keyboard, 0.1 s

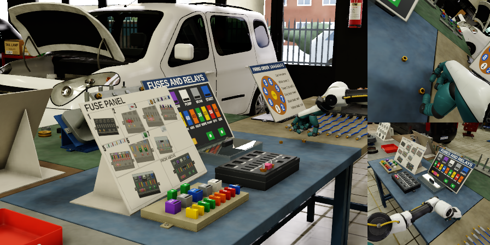R 486 432 1969, -7 100 5, -74 -8 67, 17, tips 17 24 107, 17 70 107, 6 44 74, -10 41 66, -21 39 60. Base. Camera 457, 0 19 98, 100 -1 0

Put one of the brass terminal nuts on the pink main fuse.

-
